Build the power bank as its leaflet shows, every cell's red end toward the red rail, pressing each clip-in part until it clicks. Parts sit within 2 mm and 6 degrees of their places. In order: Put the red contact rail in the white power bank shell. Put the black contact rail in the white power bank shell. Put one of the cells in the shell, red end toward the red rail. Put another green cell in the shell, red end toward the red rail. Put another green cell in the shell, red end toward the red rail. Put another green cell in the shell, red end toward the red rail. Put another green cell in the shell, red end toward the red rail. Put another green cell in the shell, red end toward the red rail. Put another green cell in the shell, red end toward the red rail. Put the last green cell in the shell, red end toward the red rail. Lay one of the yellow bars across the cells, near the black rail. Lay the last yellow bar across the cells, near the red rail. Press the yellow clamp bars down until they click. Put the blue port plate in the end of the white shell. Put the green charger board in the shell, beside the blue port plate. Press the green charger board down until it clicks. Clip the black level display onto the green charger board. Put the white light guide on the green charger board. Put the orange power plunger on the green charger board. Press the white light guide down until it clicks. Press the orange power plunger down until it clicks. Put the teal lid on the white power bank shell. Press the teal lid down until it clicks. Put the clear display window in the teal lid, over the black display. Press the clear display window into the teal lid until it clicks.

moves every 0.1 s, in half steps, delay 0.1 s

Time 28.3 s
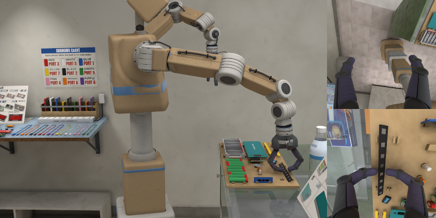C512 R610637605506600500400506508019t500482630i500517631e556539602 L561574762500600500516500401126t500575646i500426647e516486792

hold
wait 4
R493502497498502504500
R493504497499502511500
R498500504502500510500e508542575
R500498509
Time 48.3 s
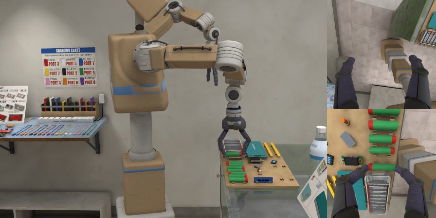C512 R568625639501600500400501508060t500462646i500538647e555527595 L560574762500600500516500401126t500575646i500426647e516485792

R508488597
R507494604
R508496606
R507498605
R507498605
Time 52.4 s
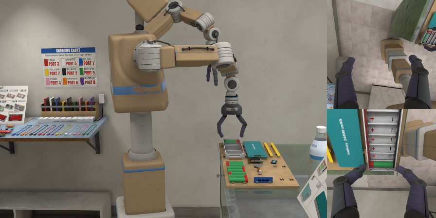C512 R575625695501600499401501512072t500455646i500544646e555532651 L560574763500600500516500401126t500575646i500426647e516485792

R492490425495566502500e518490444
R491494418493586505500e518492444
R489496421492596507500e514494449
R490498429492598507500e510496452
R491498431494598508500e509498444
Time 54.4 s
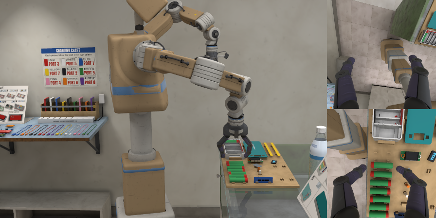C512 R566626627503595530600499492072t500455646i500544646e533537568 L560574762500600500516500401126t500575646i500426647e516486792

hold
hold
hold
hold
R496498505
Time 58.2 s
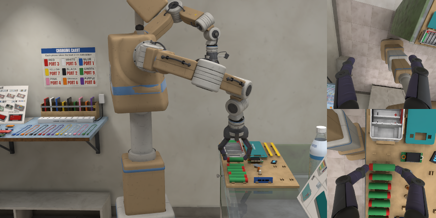C512 R567627629502595530600500493060t500463646i500539647e534539569 L561574762500600500516500401126t500575646i500426647e516486792

R505470571492430498500
R508482580490410497500
R508492575490404497500
R505496567491402496500
R503496563493402492500
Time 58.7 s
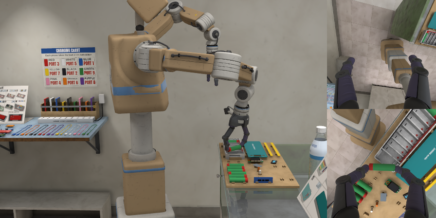C512 R570622647486597519580500560060t500463646i500539647e551535588 L561574762500600500516500401126t500575646i500426647e516486792

R500496560494402490500e536474613
R500496560495400491500
R502496559498400490500
R503498557499400488500
R502496555501404489500
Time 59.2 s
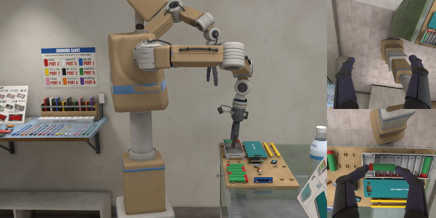C512 R571623662485599500500500600060t500463646i500539647e560529616 L560574762500600500516500401126t500575646i500426647e516485792

R500496555503402490500
R502496556504402491500e492480572
R501498558506402492500e491478565
R503498563508402493500
R504500569510402494500
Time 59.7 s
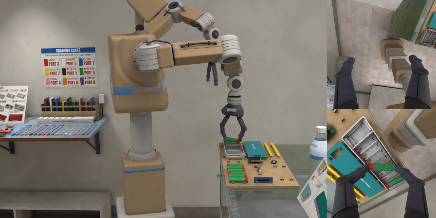C512 R573622678496600495421500561060t500463646i500539647e559525636 L560573762500600500516500401126t500575646i500426647e516486792

R503508566508416497500
R503510557507436499500
R500508531505464498500
R498502508
hold
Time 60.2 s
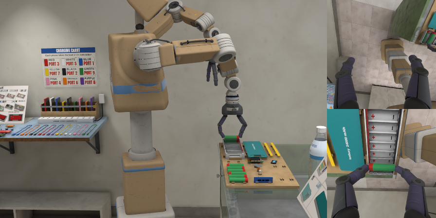C512 R574625692500600500400500508060t500463646i500539647e556524649 L560574763500600500516500401126t500575646i500426647e516485792

hold
R497496496
hold
R498496495
R497498492
hold
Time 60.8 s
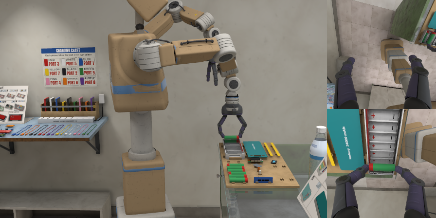C512 R574625692500600500400500508060t500463646i500539647e556524649 L560574763500600500516500401126t500575646i500426647e516485792

hold
hold
R497504496
R499510497
R499512497
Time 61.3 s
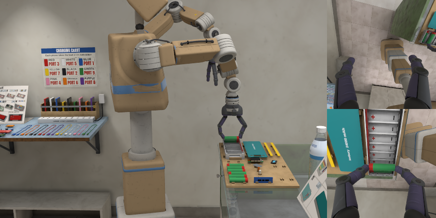C512 R574626691500600500400500508060t500463646i500539647e556525648 L560574763500600500516500401126t500575646i500426647e516485792

R497510496
R497506496
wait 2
Rt500505499i500492499
Rt500501500i500500501
R496496498t500498500i500502500
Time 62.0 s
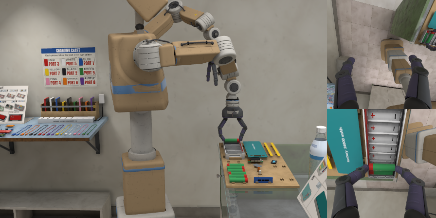C512 R575628691500600500400500508060t500462646i500539646e556527649 L560574763500600500516500401126t500575646i500426647e516485792

Rt500496500i500504500
Rt500494500i500505500
Ri500503500
hold
hold
R497492496
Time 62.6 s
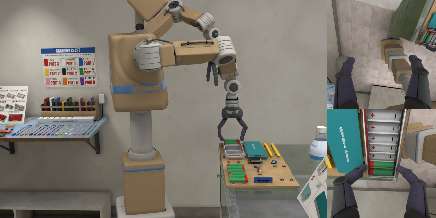C512 R574628691500600500400500508072t500456646i500544647e556527649 L560574763500600500516500401126t500575646i500426647e516485792

R497484496
R497480488500504500500
R494478471497514501500
R492482447497538501500
R490490424495566502500e515496441
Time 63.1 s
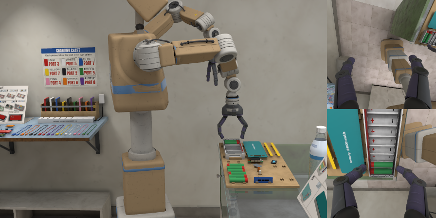C512 R574625689500600499401500513072t500455646i500544647e557524646 L560574763500600500516500401126t500575646i500426647e516485792

R489496417494584504500e514506435
R490496420493594505500e512514435
R491496427495598506500e509512435
R491498431494598508500
R492500434496596509500
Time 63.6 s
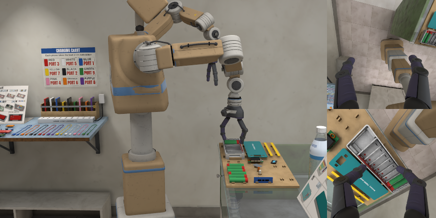C512 R572623669495600496437500577072t500455646i500544647e560525628 L561574762500600500516500401126t500575646i500426647e516486792

R490500438497594507500
R490498438498598508500
R492498438500596509500
R493498437502596510500e478512416
R490498438503594508500
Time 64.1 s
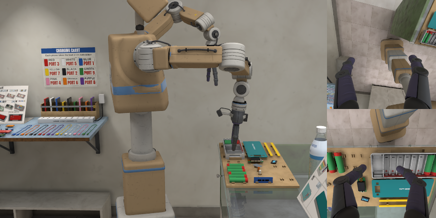C512 R570624652487599503522500598072t500455646i500544647e558530606 L560574762500600500516500401126t500575646i500426647e516486792

R489498435504596506500
R488498434506594505500
R488498428509596504500
R487500421509598504500
R488504423507586503500
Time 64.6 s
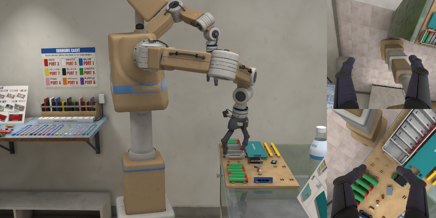C512 R568624635491598519589499545072t500455646i500544647e546534580 L561574762500600500516500401126t500575646i500426647e516485792

R488510434505566503500
R491510454503544499500
R496504480
R498498499500504500500
hold
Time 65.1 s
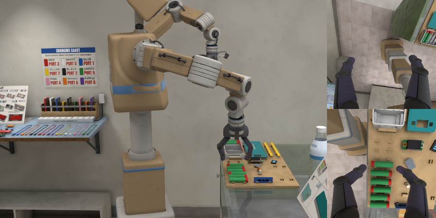C512 R566626620502597526600499493072t500455646i500544647e531536566 L560574762500600500516500401126t500575646i500426647e516485792

hold
R497510501
R499524502500502500500
R500530504
R498524504e513508511
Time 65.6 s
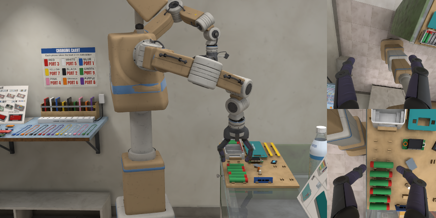C512 R566629620502597526600500492072t500455646i500544647e531537566 L560574762500600500516500401126t500575646i500426647e516485792

R496512503
R497502501
hold
hold
hold
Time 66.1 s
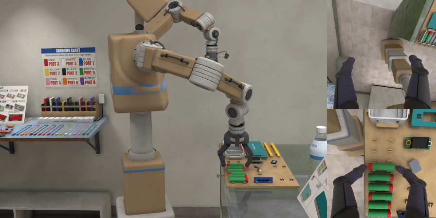C512 R566633620502597526600500492072t500455646i500544647e532538567 L560574762500600500516500401126t500575646i500426647e516485792

hold
R498496504
R499496506
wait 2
R496498503
hold
Rt500505500i500491500
Ri500490500
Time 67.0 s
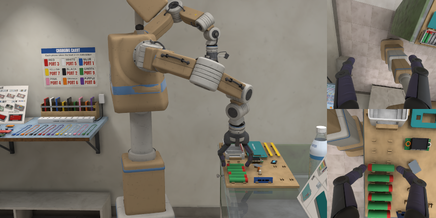C512 R566633621502597526600500492072t500455646i500544647e533538568 L561574762500600500516500401126t500575646i500426647e516485792

Rt500505500i500495500
Rt500501500
Rt500504500i500494499
Rt500508499i500488498
Rt500511498i500484497
hold
Rt500511498i500483497
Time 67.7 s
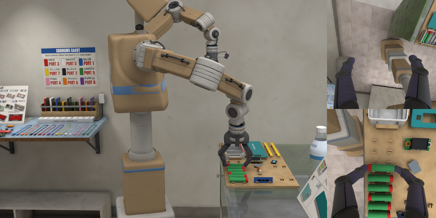C512 R566633621502597526600500492060t500461646i500537646e533538568 L561574762500600500516500401126t500575646i500426647e516485792

Rt500511499
R497494501
R497486501
R497476505
R498460517500498500500
R501452534498484499500
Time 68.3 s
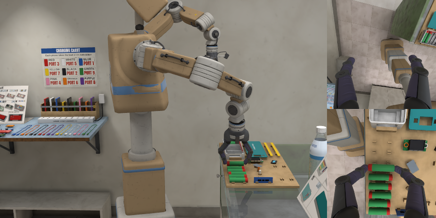C512 R566630622502597526600500492060t500461646i500537646e533537567 L561574762500600500516500401126t500575646i500426647e516485792

R505458558496454500500
R506474574494424499500
R507486577492410498500e577486593
R504494573493404497500e571480601
R503496568494402495500
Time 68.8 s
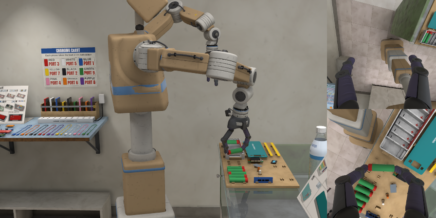C512 R569623638490598519587500549060t500461646i500537646e546534581 L561574762500600500516500401126t500575646i500426647e516486792

R501496563495402493500
R502496561495402493500
R502496559495400491500
R503496557498402490500e520480592
R501496558500400491500e512480590
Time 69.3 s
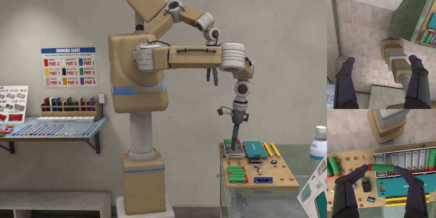C512 R570623654487599502515500599060t500461646i500537646e558529606 L561574762500600500516500401126t500575646i500426647e516486792

R501496558502400492500e509478582
R502496559503400490500
R502498559504400491500
R502498561505402494500
R503498568507400495500
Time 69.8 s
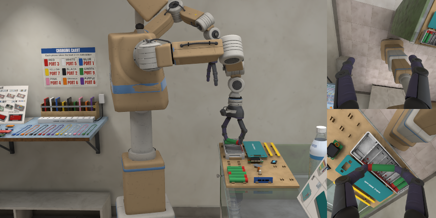C512 R572623669496600496430500571060t500461646i500537646e560524627 L560574762500600500516500401126t500575646i500426647e516485792

R504502569509406495500
R503510566508420497500
R502512550505442498500
R500506527503470499500
hold
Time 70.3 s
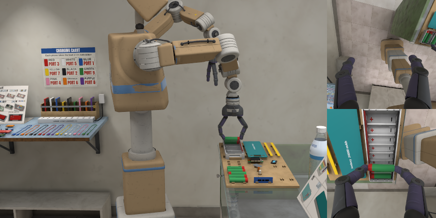C512 R574625686500600499400500509060t500461646i500537646e558524642 L560574763500600500516500401126t500575646i500426647e516485792

hold
R495496496501502498500
hold
R497500496
R497506496501498498500
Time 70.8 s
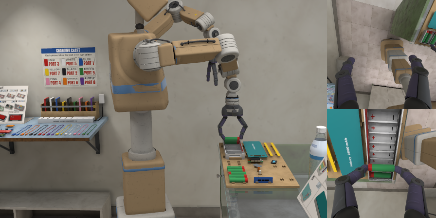C512 R574625686500600500400500508060t500461646i500537646e558524643 L560574762500600500516500401126t500575646i500426647e516485792

R495510496
R495512496
R497510496
hold
hold
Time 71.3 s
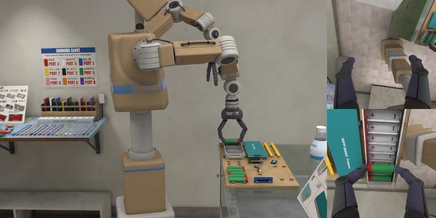C512 R574628686501600500400501507060t500461646i500537646e558526643 L560574762500600500516500401126t500575646i500426647e516485792

Rt500509499i500486498
Rt500504500i500494500
Rt500499500i500501500
Rt500497500i500503500
Rt500496500i500505500
Rt500495500i500506500
R496496498t500498500
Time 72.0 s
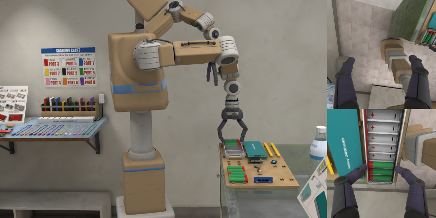C512 R574628686501600500400501507067t500457646i500541647e558526643 L560574762500600500516500401126t500575646i500426647e516485792

Ri500502500
hold
R499490497
R497482496
R495478482
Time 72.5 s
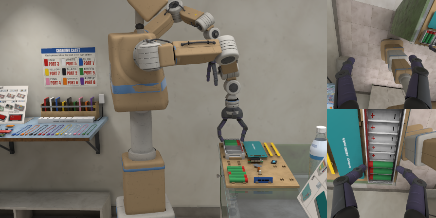C512 R574627686501600500400501507072t500455646i500544647e558526643 L560574762500600500516500401126t500575646i500426647e516485792

R492478461
R491484431
R489492404
R488498392
R488498387499498502500e499486411
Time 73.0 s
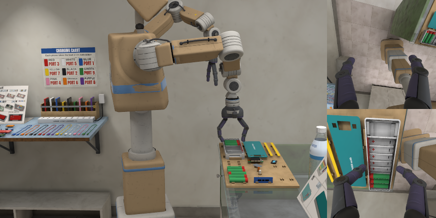C512 R572624670501600500400501507072t500455646i500544647e560521629 L560574762500600500516500401126t500575646i500426647e516485792

R485498388e493492405
R485496388e484508390
R486498387e474522383
R487500389e467518395
R487500389e458518399
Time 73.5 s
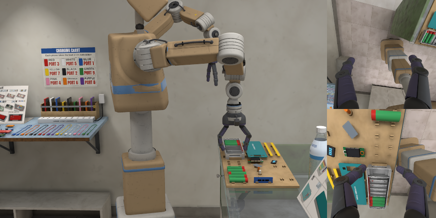C512 R568624640501600501400501507072t500455646i500544647e556521600 L560574762500600500516500401126t500575646i500426647e516485792

R487500389e451516405
R488506410
R489512430
R493510459e479518474
hold
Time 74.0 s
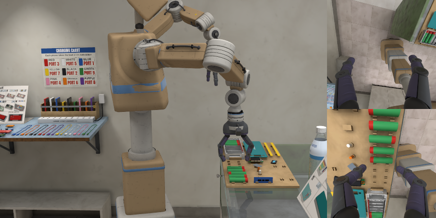C512 R565626615500600500400500507072t500455646i500544647e543525577 L560574762500600500516500401126t500575646i500426647e516485792

hold
hold
R498510504
R499522502500502500500
R497526501
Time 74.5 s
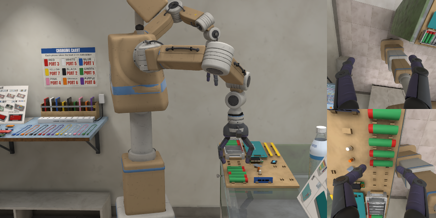C512 R565628615500600500400500507072t500455646i500544647e542527576 L561574762500600500516500401126t500575646i500426647e516485792

R497524501
R496514503
hold
hold
hold
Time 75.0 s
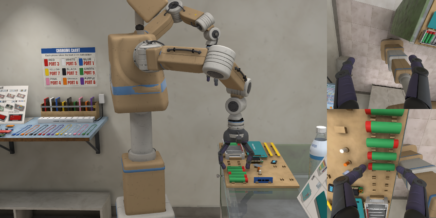C512 R565632615500600500400500507072t500455646i500544647e543530577 L561574762500600500516500401126t500575646i500426647e516485792

Rt500506500i500495500
Rt500510500
Rt500505500i500495500
Rt500501500i500495500
Rt500503499i500494499
Rt500508499i500489499
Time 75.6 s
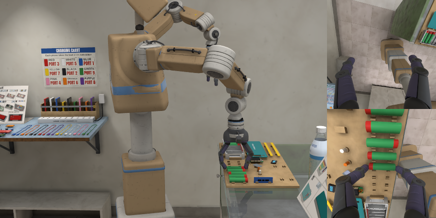C512 R565632615500600500400500507063t500461646i500540647e543530577 L561574762500600500516500401126t500575646i500426647e516486792

Rt500512498i500485498
hold
R497496501t500512498i500484497
R497490501t500511498
R498480504
R498464513
